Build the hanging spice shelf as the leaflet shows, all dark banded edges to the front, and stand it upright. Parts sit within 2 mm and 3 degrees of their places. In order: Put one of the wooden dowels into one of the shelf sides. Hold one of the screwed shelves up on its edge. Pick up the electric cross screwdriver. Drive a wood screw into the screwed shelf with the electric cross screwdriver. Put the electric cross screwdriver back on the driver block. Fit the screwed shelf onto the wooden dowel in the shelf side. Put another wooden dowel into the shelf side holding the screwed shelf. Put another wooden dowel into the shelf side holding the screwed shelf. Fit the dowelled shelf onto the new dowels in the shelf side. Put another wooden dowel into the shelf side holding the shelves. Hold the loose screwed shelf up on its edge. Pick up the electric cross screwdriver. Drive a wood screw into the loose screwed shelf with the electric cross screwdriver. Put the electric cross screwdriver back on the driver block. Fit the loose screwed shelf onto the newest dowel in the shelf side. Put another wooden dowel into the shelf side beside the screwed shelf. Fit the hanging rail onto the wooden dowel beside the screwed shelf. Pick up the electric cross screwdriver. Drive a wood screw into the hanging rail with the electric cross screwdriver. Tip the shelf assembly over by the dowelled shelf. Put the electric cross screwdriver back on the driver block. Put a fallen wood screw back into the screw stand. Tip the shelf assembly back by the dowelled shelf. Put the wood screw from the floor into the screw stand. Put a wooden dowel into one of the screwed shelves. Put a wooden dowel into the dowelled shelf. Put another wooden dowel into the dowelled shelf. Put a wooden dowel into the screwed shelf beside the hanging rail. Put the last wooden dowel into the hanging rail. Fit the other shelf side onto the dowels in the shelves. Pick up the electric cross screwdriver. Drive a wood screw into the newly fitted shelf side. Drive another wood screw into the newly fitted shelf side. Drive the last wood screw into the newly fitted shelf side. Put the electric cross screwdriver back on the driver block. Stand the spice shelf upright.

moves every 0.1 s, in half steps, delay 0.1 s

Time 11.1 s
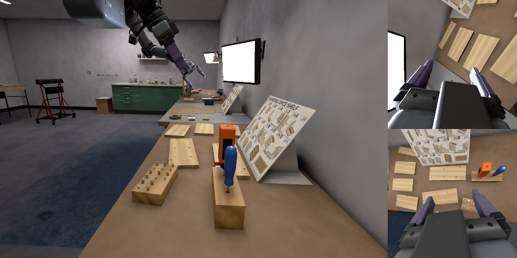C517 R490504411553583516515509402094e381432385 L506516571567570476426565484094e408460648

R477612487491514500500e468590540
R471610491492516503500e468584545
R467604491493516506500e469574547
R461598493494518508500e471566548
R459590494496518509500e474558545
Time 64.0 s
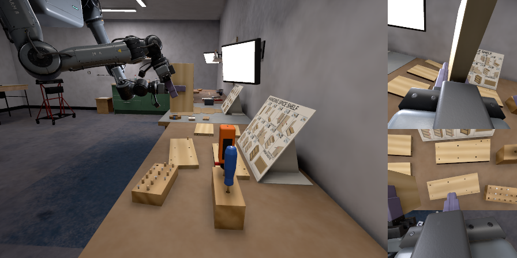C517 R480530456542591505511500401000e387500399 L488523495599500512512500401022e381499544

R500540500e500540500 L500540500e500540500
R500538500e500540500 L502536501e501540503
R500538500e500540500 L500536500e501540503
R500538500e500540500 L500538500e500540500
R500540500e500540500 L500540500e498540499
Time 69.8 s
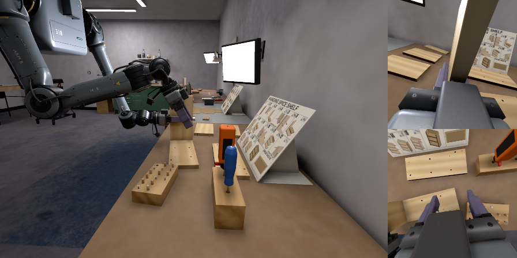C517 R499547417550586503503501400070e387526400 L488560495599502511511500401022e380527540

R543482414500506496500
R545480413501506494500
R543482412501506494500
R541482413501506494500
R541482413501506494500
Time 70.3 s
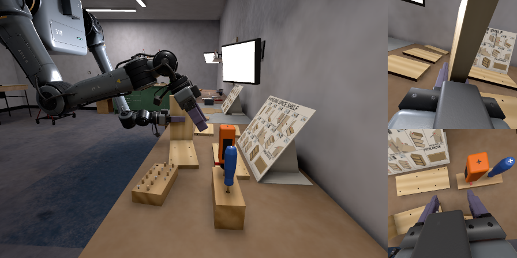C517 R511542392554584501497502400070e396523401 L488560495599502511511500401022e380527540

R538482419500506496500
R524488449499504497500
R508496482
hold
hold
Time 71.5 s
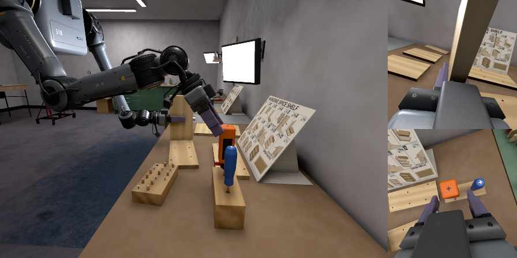C517 R521544380556582492483502401070e403519393 L488560495599501511511500401022e380527540

R540560495498510499500
R534554494
R527540495
R515522496
hold
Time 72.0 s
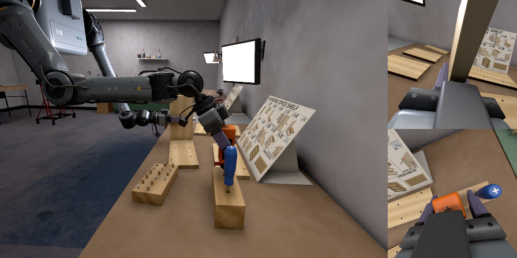C517 R529556378556582489479501402070e408515391 L488560495599502511511500401022e380527540

hold
R500500500500500500460
R500502500500500500460
R500500500500500500460
R500500500
R500500500500500500460
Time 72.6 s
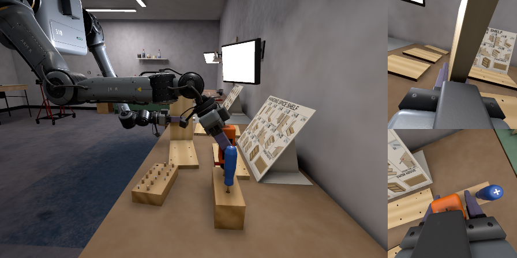C517 R529556378556582489479501402046e408515391 L488560495599502511511500401022e380527540

R500502500500500500490
R500500500500500500490
R500500500500500500490
hold
hold
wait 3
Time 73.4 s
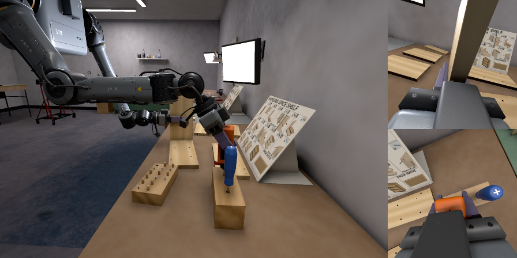C517 R529556378556582488479501402046e408515391 L488560495599502511511500401022e380527540

hold
hold
R500476500
R500450500
R503434499
R500432500
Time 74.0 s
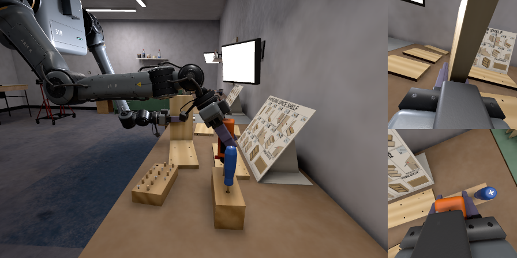C517 R529548378556582489479501402046e409514391 L488560495599501511511500401022e380527540

R497432501
R487440505
R455462516500496500500
R421486532500492500500
R405500537500492500500
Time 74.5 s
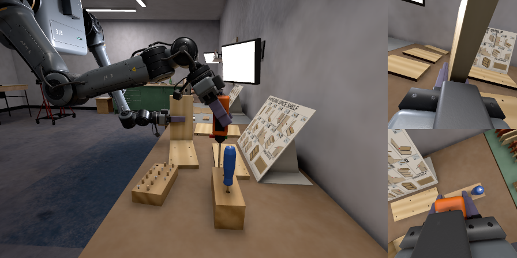C517 R519535382556582490482501402046e403519393 L488560495599501511511500401022e380527540

R403502536500492500500
R403502536500492500500
R404504539500492500500
R404504539499492502500
R403504538499490502500
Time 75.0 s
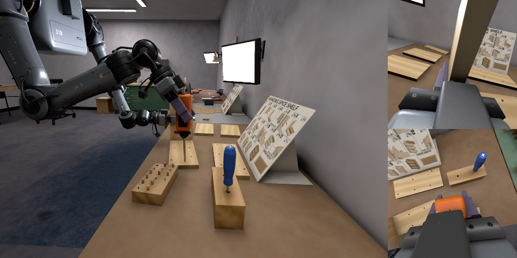C517 R493536392557582494489500401046e379529397 L488560495599501511511500401022e380527540

R405506537500490500500
R411512535500492500500
R429528529500494500500
R451540519500496500500
R473528510
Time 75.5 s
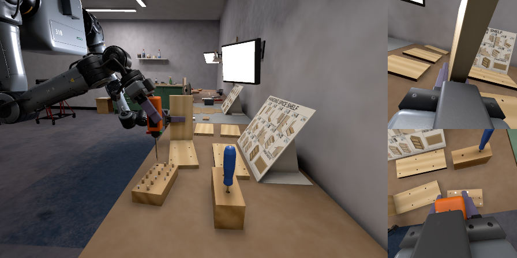C517 R472541401558582497496500400046e356531397 L488560495599501511511500401022e380527540

R491508505
hold
R500500500
hold
hold
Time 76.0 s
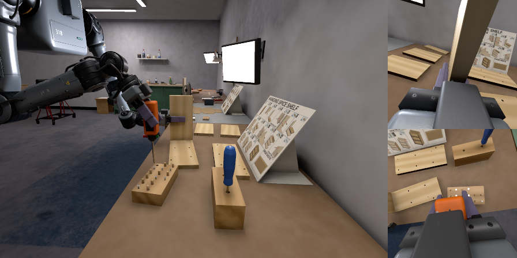C517 R471543401557582498496500400046e355531396 L488560495599501511511500401022e380527540

hold
R502506496
R501514494
R500514496
R498510499
R500510500
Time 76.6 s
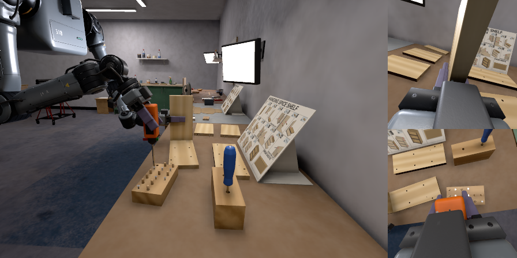C517 R471546400557582498496500400046e354530397 L488560495599501511511500401022e380527540

R497512501
hold
hold
hold
hold
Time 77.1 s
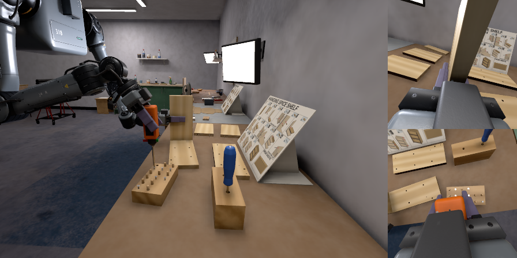C517 R471546400558581498496500400046e353530397 L488560495599502511511500401022e380527540

hold
hold
hold
hold
R501500498
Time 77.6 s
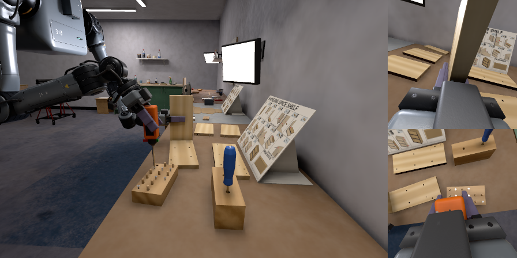C517 R471546401558581498496500400046e353530397 L488560495599502511511500401022e380527540

R501492498
R503480499
R502466501
R500458500
R500452500
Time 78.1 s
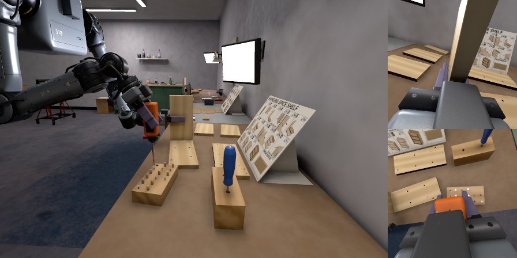C517 R471541400557582498496500400046e356531398 L488560495599501511511500401022e380527540

R502450501
R500452500e526500521
R500470500
hold
hold
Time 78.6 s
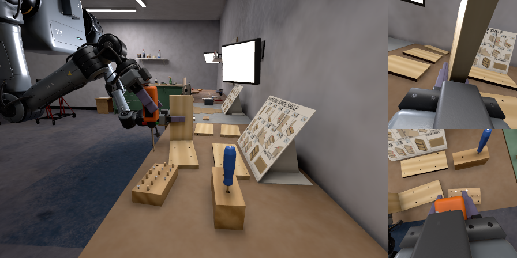C517 R471531400557582498496500400046e361531402 L488560495599502511511500401022e380527540

hold
hold
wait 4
R499542502499498502500
R499580502
R497560501
